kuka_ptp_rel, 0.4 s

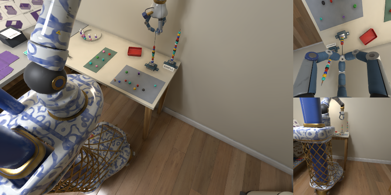R joints -1 40 -27 72 18 72 -68, 592 -140 1043, 1 0 -100, 74 68 0, 14, tips 0 -15 132, 14 8 132, -13 7 132. Torso joints 561. Base. Camera -61 -405 1479, 50 21 -84, 47 -88 6

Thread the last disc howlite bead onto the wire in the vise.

PTP_REL {A1 0.01, A2 -0.05, A3 -0.01, A4 -0.20, A5 -0.04, A6 0.23, A7 0.05}
GRIP(14.7)
SET_thumb({thumb_x 0.0, thumb_y -1.7, thumb_z 0.5})
SET_index({index_x 2.6, index_y 0.3, index_z 0.0})
SET_middle({middle_x -2.4, middle_y 0.2, middle_z 0.0})
